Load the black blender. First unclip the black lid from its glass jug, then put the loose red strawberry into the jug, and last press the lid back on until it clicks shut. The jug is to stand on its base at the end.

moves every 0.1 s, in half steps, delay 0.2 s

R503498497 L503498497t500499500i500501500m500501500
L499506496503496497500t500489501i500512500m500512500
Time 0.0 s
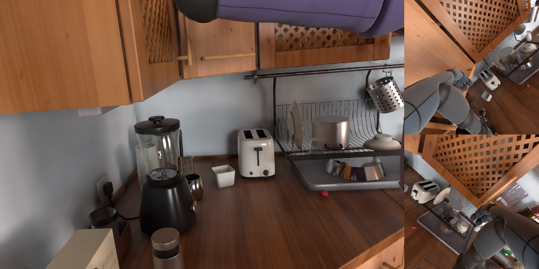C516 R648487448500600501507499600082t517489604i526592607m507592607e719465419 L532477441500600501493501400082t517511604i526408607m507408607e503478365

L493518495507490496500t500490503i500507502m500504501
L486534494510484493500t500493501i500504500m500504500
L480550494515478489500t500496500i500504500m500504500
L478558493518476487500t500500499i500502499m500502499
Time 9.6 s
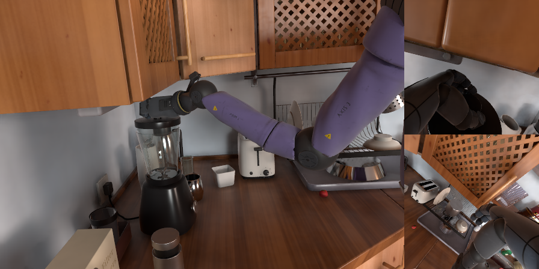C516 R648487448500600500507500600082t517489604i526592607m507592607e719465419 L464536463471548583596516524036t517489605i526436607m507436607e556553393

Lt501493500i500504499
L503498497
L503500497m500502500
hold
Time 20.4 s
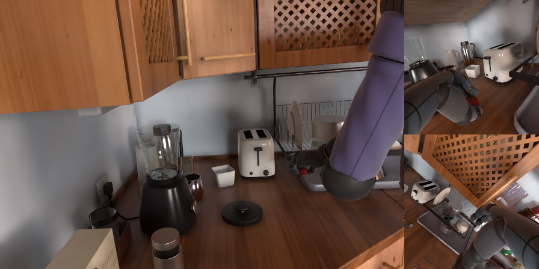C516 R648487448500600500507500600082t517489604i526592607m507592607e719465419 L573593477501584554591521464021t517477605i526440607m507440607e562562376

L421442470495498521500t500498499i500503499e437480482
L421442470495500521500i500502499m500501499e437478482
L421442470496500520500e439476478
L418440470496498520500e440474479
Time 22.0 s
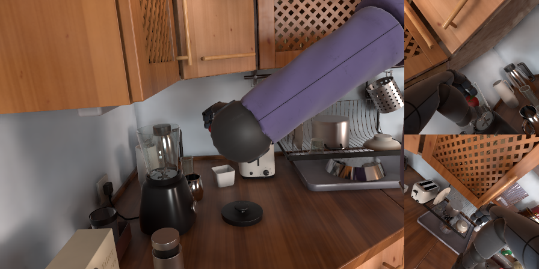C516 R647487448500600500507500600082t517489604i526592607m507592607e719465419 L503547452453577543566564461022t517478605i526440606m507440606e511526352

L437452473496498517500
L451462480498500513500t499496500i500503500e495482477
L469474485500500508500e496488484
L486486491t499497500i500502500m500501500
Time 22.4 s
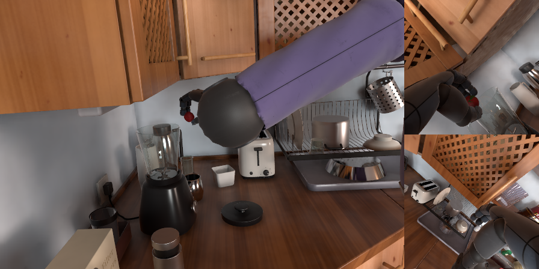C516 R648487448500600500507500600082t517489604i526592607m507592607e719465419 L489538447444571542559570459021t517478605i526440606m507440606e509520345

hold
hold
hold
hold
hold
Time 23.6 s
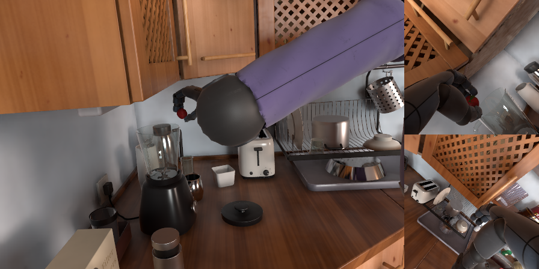C516 R648487448500600500507500600082t517489604i526592607m507592607e719465419 L486537447442571541558571460022t517478606i526440607m507440607e508519344

L448500538496492490500e485468549
L446506539495492488500e485462555
L446512536493492487500t500497499i500503499e486458556
L452518531494490484500t500496499i500504499m500502499e492468553
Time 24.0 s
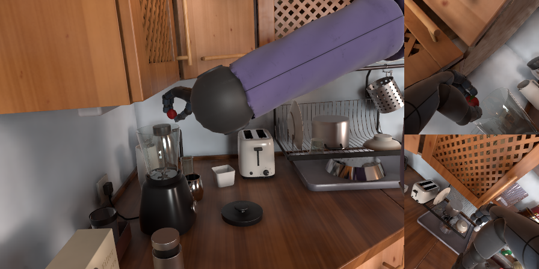C516 R647487448500600500507500600082t517489604i526592607m507592607e719465419 L476538454445575536564566461022t517478606i526440607m507440607e506514354

L455524525494490484500t500495499e499484550
L460536518491492481500t500494499i500505499
L465546516487494477500
L481550509487494474500m500503500
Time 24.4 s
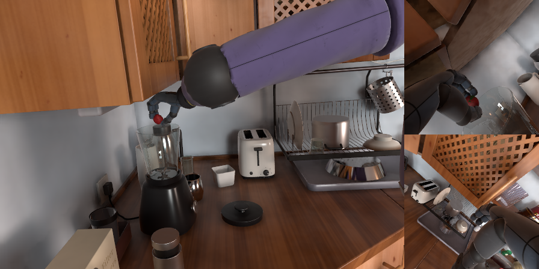C516 R648487448500600500507500600082t517489604i526592607m507592607e719465419 L464545462453585526575553462021t517477605i526440606m507440606e505510365

L494548503488496475500t500494499i500505499
L503540497492498483500
L504526496495498488500t500496499i500503499m500502499
L504512496t500497499m500501499
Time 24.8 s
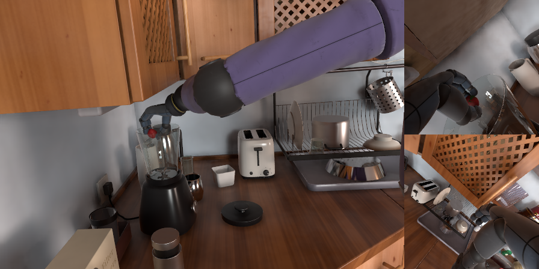C516 R647487448500600500507500600082t517489604i526592607m507592607e719465419 L462555464467593517584537460020t517477605i526441607m507441607e508516371

L503502497499500499500
hold
Lm500501500
hold
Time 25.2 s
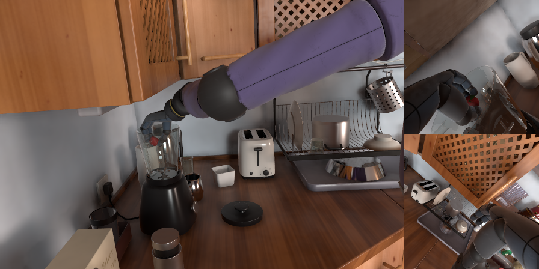C516 R648487448500600500507500600082t517489604i526592607m507592607e719465419 L462558464470594515585533459021t517478605i526441606m507441606e509517372

hold
hold
L502494496
hold
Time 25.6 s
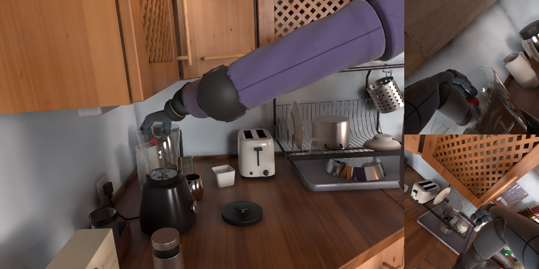C516 R648487448500600500507500600082t517489604i526592607m507592607e719465419 L462558464470594515585533459021t517478605i526441606m507441606e509517372

hold
L503496494
hold
Lt500498500i500502500
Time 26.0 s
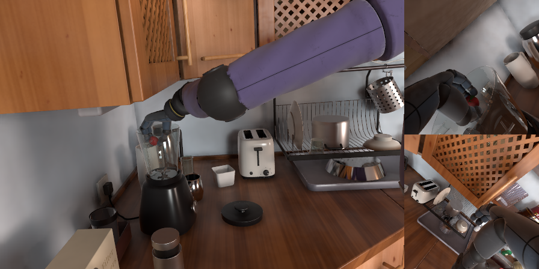C516 R648487448500600500507500600082t517489604i526592607m507592607e719465419 L462558464470594515585533459021t517478605i526441606m507441607e509517371

Lt500499500i500501500m500501500
Lt500502500i500498500m500498500
Lt500503500i500496500m500496500
Lt500507500i500493500m500493500
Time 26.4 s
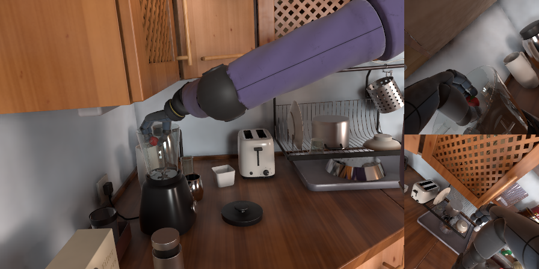C516 R648487448500600500507500600082t517489604i526592607m507592607e719465419 L462558464470594515585533459023t517479606i526440607m507440607e509517371

hold
Lt500505500
hold
hold
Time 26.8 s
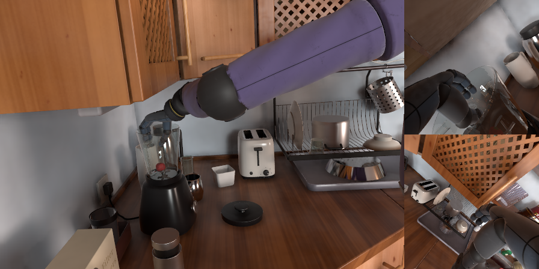C516 R648487448500600500507500600082t517489604i526592607m507592607e719465419 L462558464470594515585533459035t517485606i526434607m507434607e509517371

hold
hold
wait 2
L503496497e510520505
Le517536504
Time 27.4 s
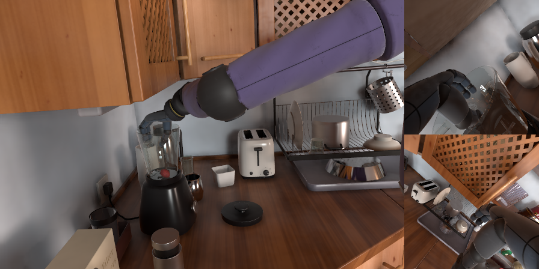C516 R648487448500600500507500600082t517489604i526592607m507592607e719465419 L462558464470594515585533459037t517486605i526433607m507433607e509517371

L503500497e521544505
Le524544508
L504498496500500500500e526542511
Le528540512
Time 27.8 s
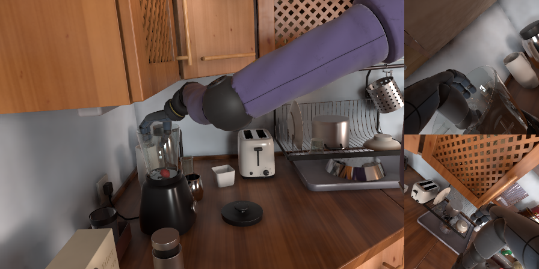C516 R648487448500600500507500600082t517489604i526592607m507592607e719465419 L462558464470594515585533460037t517486605i526433607m507433607e513525372

Le531540515
L503498497e530538518
L503490497501500504500e522526512
L500474497504502510500e508512500
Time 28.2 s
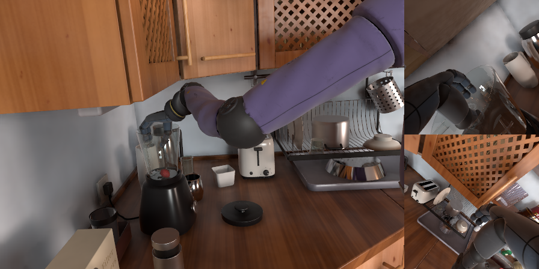C516 R648487448500600500507500600082t517489604i526592607m507592607e719465419 L462558464470594516585534460037t517486605i526433607m507433607e519534374

L503454494509504516500
L512442492513504523500
L526438484514506527500
L542440475514508527500
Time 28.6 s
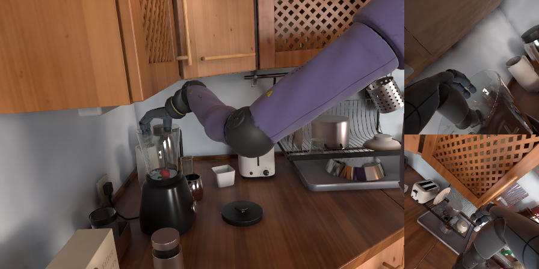C516 R648487448500600500507500600082t517489604i526592607m507592607e719465419 L462551463462590520581543460037t517486605i526433607m507433607e520536371

L554448464513510526500
L563460456512512522500
L569472450508512517500e515520434
L573482449505510514500e520520436
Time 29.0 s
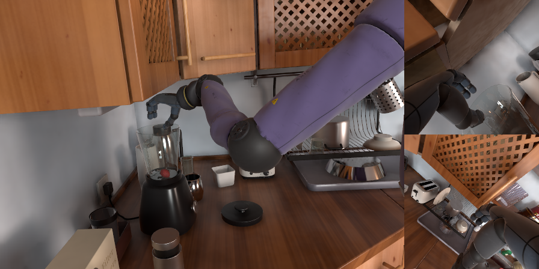C516 R648487448500600500507500600082t517489604i526592607m507592607e719465419 L471540458447579532568562461037t517486605i526433607m507433607e521541358

L571510456510510505500e532528443
L566542466514510492500e547540448
L559566478519508482500e557542458
L550580489519506474500e558540471
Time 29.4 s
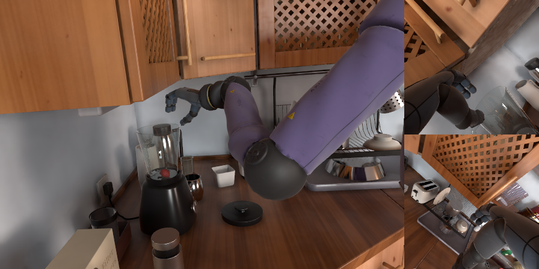C516 R648487448500600500507500600082t517489604i526592607m507592607e719465419 L486540448445573542561569461037t517486605i526433607m507433607e528547345

L544584495521506470500e559538478
L543586496521506470500e559534481
L541586497521506470500
L540586496521506470500
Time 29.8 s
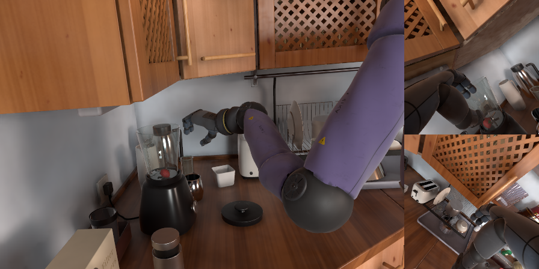C516 R648487448500600500507500600082t517489604i526592607m507592607e719465419 L498559447465574557574560468037t517486605i526433607m507433607e541555339

L540586496521506470500
L541586497521506470500
L541584497521506470500
L541584495520506468500e547516503
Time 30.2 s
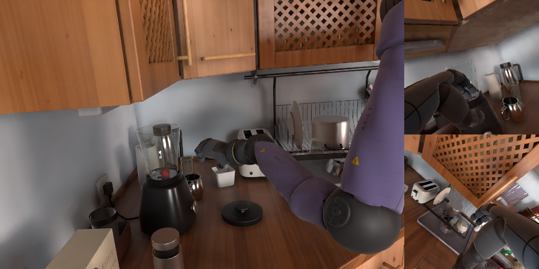C516 R648487448500600500507500600082t517489604i526592607m507592607e719465419 L506578447485570570584546472037t517486605i526433607m507433607e555561337

L541586495520506468500e544514509
L541586497521506470500e546514517
L540580499520504471500e541512524
L537576496517504474500
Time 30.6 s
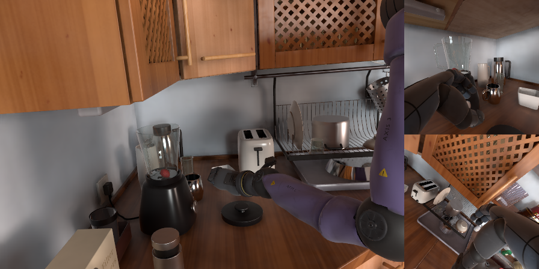C516 R648487448500600500507500600082t517489604i526592607m507592607e719465419 L514595448501562579591531474037t517486605i526433607m507433607e565564339

L530560497514504479500
L521542497511504485500
L511522498507502490500
L506506497
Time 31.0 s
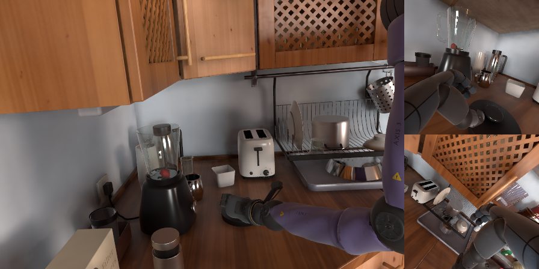C516 R648487448500600500507500600082t517489604i526592607m507592607e719465419 L522611448515550585595517473037t517486605i526433607m507433607e570566344

hold
hold
hold
hold
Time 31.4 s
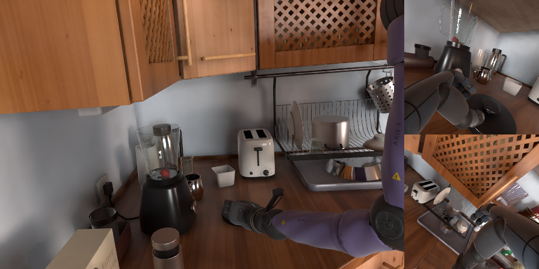C516 R648487448500600500507500600082t517489604i526592607m507592607e719465419 L522612448516548586595516473037t517486605i526433607m507433607e571566344

hold
L499498499
hold
L500498500
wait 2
L505496520t500507500i500494500m500494500
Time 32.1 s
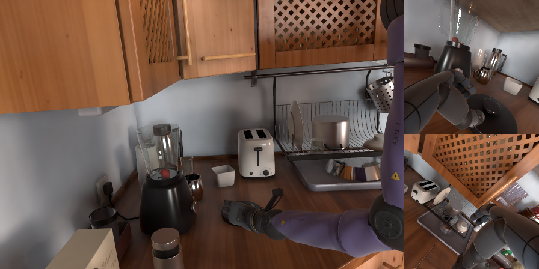C516 R648487448500600500507500600082t517489604i526592607m507592607e719465419 L522612448516548586595516473037t517486605i526433607m507433607e570566345

L507496543t500514500i500487500m500487500
L509496560
L510498564
L510502558
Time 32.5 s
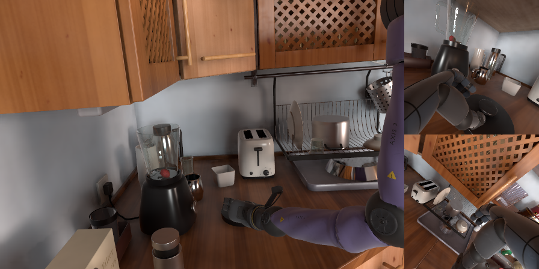C516 R648487448500600500507500600082t517489604i526592607m507592607e719465419 L523612455516548586595516473053t517494606i526425607m507425607e571567352

L509510546
L509518527
L505522512
L504522502
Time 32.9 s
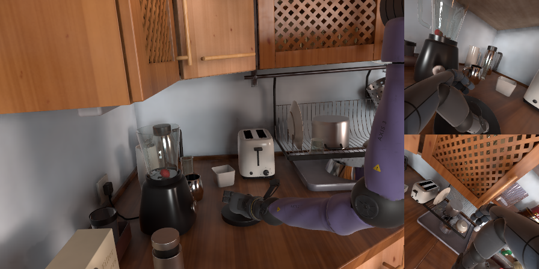C516 R648487448500600500507500600082t517489604i526592607m507592607e719465419 L524614467516548586595516473063t517500605i526420607m507420607e572566364

L501516499
hold
hold
Lt498500500
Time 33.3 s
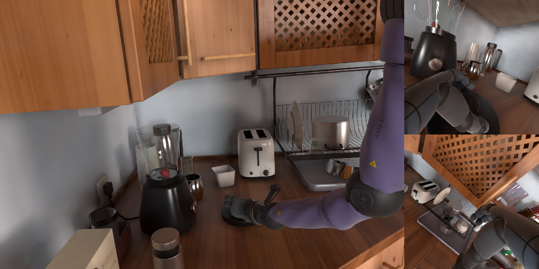C516 R648487448500600500507500600082t517489604i526592607m507592607e719465419 L525618468516548586595516473064t518500606i526420607m507420607e572566368

hold
Lt498493500i500505500m500505500
Lt498487500i500511500m500511500
L500500497i500512500m500512500
Lt498488500i500511500m500508500
L500498497t499500500i500500499m500499499
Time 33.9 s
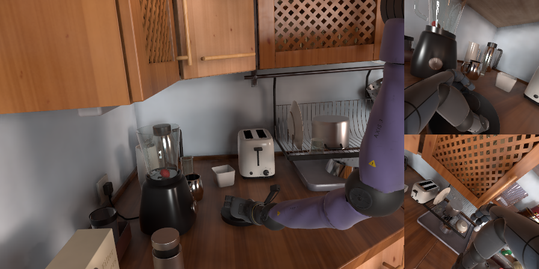C516 R648487448500600500507500600082t517489604i526592607m507592607e719465419 L525618468516548586595516473050t518493606i526427607m507427607e572566368

L500498497t499497500i500501499m500498499
Lt499494499i500503498m500499499
Lt499488498i500510498m500506499
Li500510499m500506500
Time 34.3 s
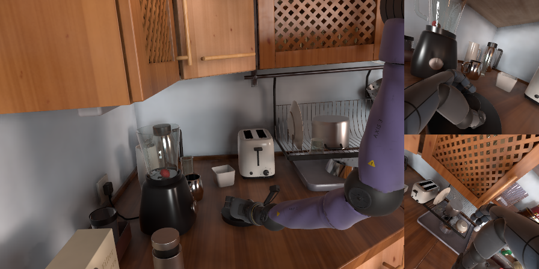C516 R648487448500600500507500600082t517489604i526592607m507592607e719465419 L524619468516548586595516473041t519487606i526430606m507430606e572566368

Lt499490499i500510499m500506500
Lt499491499
Lt499495499i500505499m500503500
Lt499497500i500503500m500501500
hold
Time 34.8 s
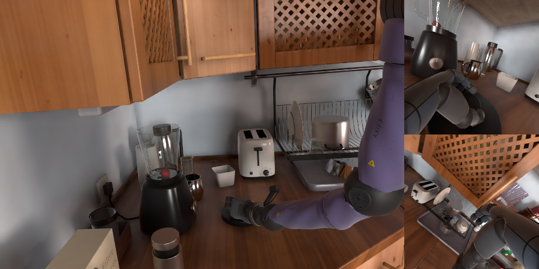C516 R648487448500600500507500600082t517489604i526592607m507592607e719465419 L524619468516548586595516473034t518484605i526434606m507434606e572566368

hold
L501476499
L499452499
L494430500500496500500
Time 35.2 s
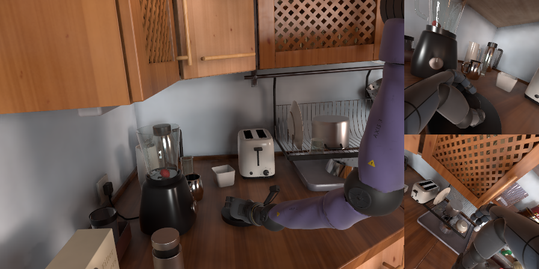C516 R648487448500600500507500600082t517489604i526592607m507592607e719465419 L524616468516548586595516473036t518485606i526433606m507433606e572566367

L490414498500492500500t500494499i500504499
L485402498501486501500t500493499i500505499m500502500
L479400498501482501500t500492499i500506499m500503500e502502482
L476398500500480500500t500491499i500507499e500500492
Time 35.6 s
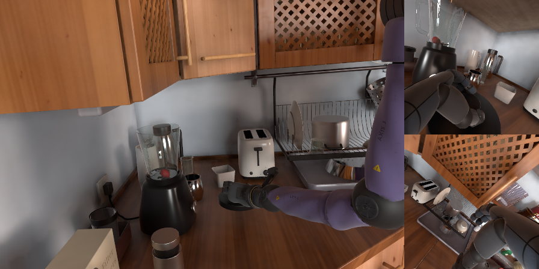C516 R648487448500600500507500600082t517489604i526592607m507592607e719465419 L522598467509548587597516481035t518485606i526434606m507434606e572567359

L473394500501480501500t500490498i500508498m500504499e503500506
L475394499501480501500t500488498i500508498e505500514
L475396499500478500500t500489498e485498516
L472394499500478500500t500488498i500509498m500505499e458494514
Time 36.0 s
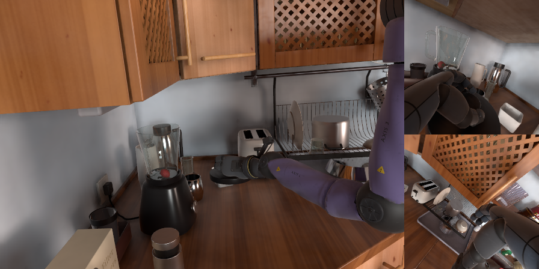C516 R648487448500600500507500600082t517489604i526592607m507592607e719465419 L516579467498548588599516494033t518484605i526435606m507435606e572567358

L472396499500478503500e440488515
L473394498500478503500e444486527
L475396499501478501500e467488544
L477402499500480500500e482488554
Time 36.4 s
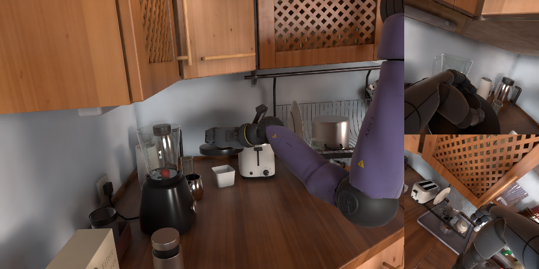C516 R647487448500600500507500600082t517489604i526592607m507592607e719465419 L510556466483549586598516510033t518484605i526435606m507435606e562565362

L480412499500482500500e488486555
L487434498500488500500
L492456497501492501500
L494476497
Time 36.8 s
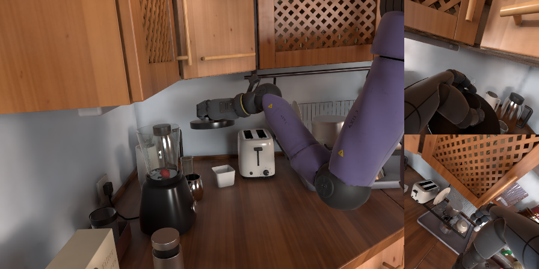C516 R648487448500600500507500600082t517489604i526592607m507592607e719465419 L505538466472548583596516523033t518484605i526435606m507435606e559562372

L500490497500498500500
L503496497
hold
hold
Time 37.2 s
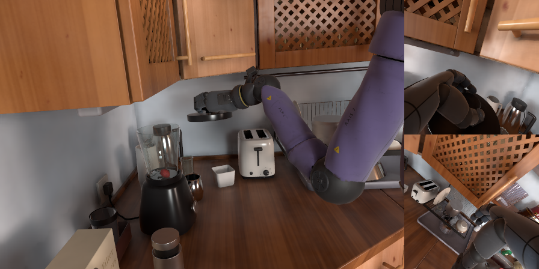C516 R648487448500600500507500600082t517489604i526592607m507592607e719465419 L504536466471548583596516525033t518484605i526435606m507435606e559562374

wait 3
L503496497
hold
hold
L485498495501500501500
L462498494
L442498493504500502500
L431498493506500500500e461488496
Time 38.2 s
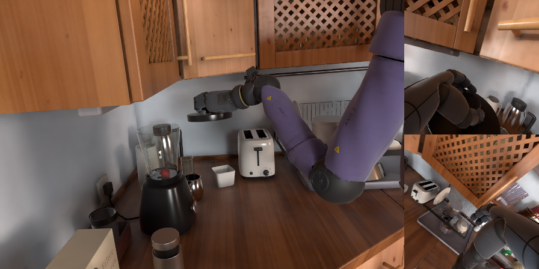C516 R648487448500600500507500600082t517489604i526592607m507592607e719465419 L500537466471548583596516525033t518484605i526435606m507435606e557561374

L427500491504500502500t500490498i500507498m500504499e456486494
L427500491504500502500t500494499i500505499m500502500e459484497
L427500491504500502500t499495500i500504500e463482499
L428498493506500503500e462480500
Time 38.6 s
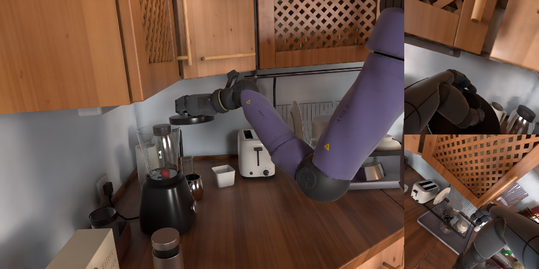C516 R647487448500600500507500600082t517489604i526592607m507592607e719465419 L484537465470545584595516525033t519484605i526435606m507435606e548558373

L431498493506500503500
L435500492504500502500i500504499
L451498494503500500500t500494499m500501499
L468496494503498500500i500503499
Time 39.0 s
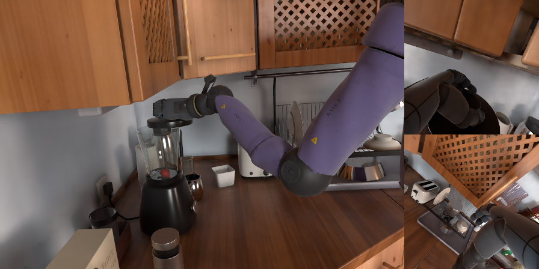C516 R648487448500600500507500600082t517489604i526592607m507592607e719465419 L470538465470542586595517525034t518485606i526435607m507435607e541554372

L485496495
hold
Li500504500m500502500
hold
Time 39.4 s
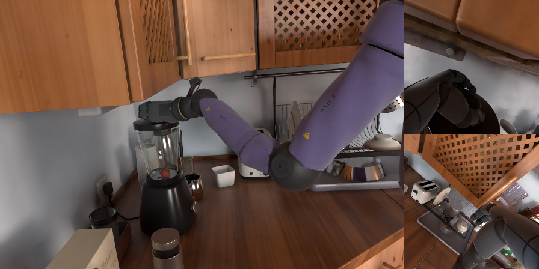C516 R648487448500600500507500600082t517489604i526592607m507592607e719465419 L464538464469541586595516526034t518484606i526435606m507435606e539553373

hold
L506502497
L507508499
L507512499
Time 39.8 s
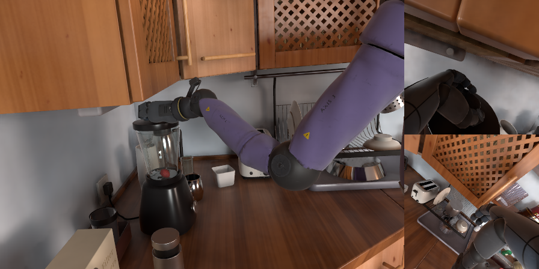C516 R648487448500600500507500600082t517489604i526592607m507592607e719465419 L464539464469541586595517526034t518484606i526435607m507435607e539553373

L504512499
L502516496t499493499i500505499
L500524497t499492499i500506499m500503499
L499530496t499491499m500504499
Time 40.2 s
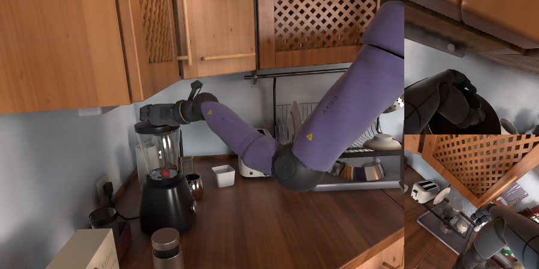C516 R648487448500600500507500600082t517489604i526592607m507592607e719465419 L465540465469539587595517526034t520484606i526435607m507435607e540554373

L499536496t498490498i500508498
L497536497t498490498m500505499
Lt497489498i500509498
hold
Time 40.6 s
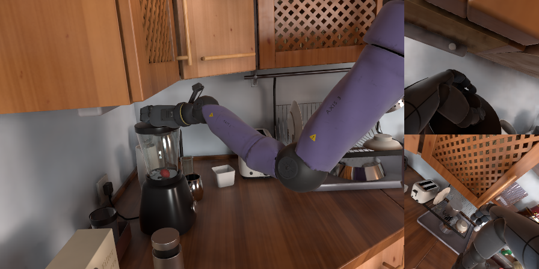C516 R649487448500600500507500600082t517489604i526592607m507592607e719465419 L465541465468538587595520526033t520483605i526434606m507434606e541554374

L497536497495500491500i500510498m500506499
Lt497489498
hold
L497532497t498492499i500507499m500504500
L499520496t499497500i500502500m500501500e495498494
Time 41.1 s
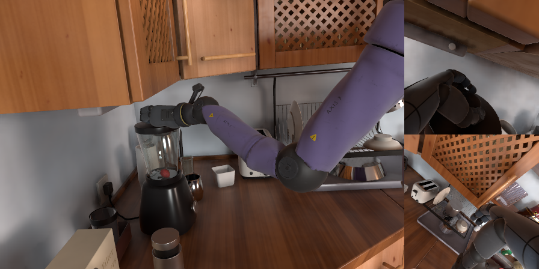C516 R648487448500600500507500600082t517489604i526592607m507592607e719465419 L465541465468538587594520526032t521483605i526435606m507434606e541554373

L500508497t500501500i500499500m500499500e492496494
L500500497t500504500i500497500m500497500
L502494496t500505500i500495500m500495500
L502492496t499519500i500484500m500482500
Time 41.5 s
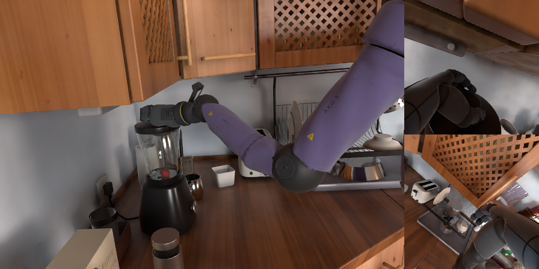C516 R648487448500600500507500600082t517489604i526592607m507592607e719465419 L465540465469540586595518526036t520485606i526433606m507433606e540554373

L502490496t497531496i500476500m500470498
L503490497t497525497m500479499
L504492496t496519495m500489500
L509492483t496510495
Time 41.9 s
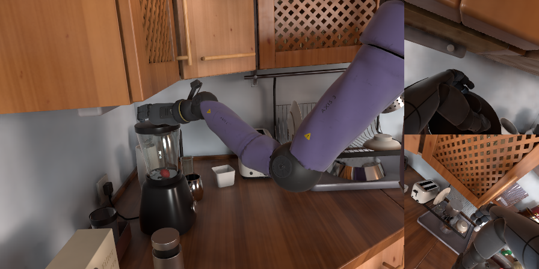C516 R647487448500600500507500600082t517489604i526592607m507592607e719465419 L464539465470541586595517526082t520509604i526410606m507410606e539553373

L515490467
L530488450t498502499
L545488440t500495503
L556490434t501493504e529524440
